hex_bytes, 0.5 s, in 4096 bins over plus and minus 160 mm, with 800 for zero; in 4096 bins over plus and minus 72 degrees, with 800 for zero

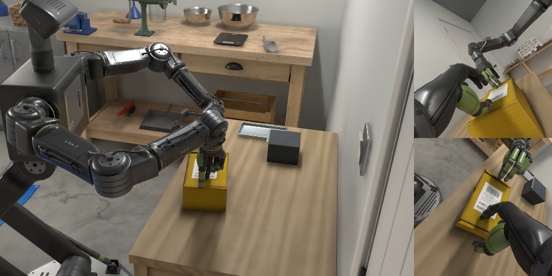R 7 762 1182, -11 97 -20, 14 21 97, 61, tips 15 13 124, 23 81 126, 7 97 126, -10 40 66, -21 39 60. L 20 750 1368, -3 58 -81, 3 81 58, 33, tips 15 -22 123, 24 -69 125, 6 -69 125, -10 -40 66, -22 -39 59. Base. Camera 871, 1 47 88, 100 -3 0

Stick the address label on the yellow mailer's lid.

7F97F78078008008008078008008008008008008007717E08008008008008008007F69437EF7AA7FB7FCA3E80184181C8008008008008008008008008008008008007FF7FE7FD
